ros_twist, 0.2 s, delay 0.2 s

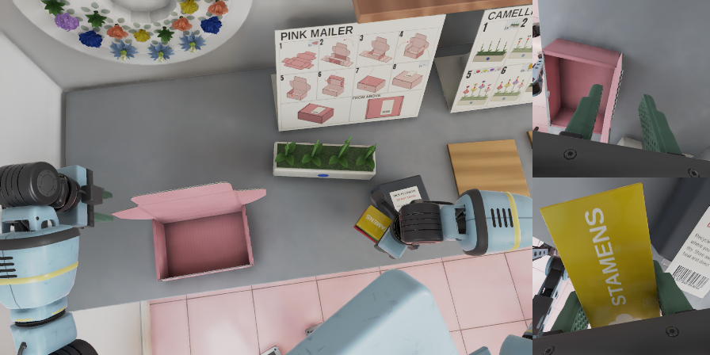R 335 -312 128, 0 -2 -100, 45 -89 2, 56. L 651 236 251, -5 -17 -98, 96 -29 0, 41. Base. Camera 369 -1 1015, 24 -12 -96, -43 -90 0

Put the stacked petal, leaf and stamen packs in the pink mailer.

right_twist: {linear: {x: 0.067, y: 0.226, z: -0.003}, angular: {x: 0.01, y: -0.01, z: -0.38}}
right_gripper: {position: 0.050}
left_twist: {linear: {x: 0.000, y: 0.000, z: 0.000}, angular: {x: 0.00, y: 0.00, z: 0.00}}
left_gripper: {position: 0.041}
cmd_vel: {linear: {x: 0.000, y: 0.000}, angular: {z: 0.00}}
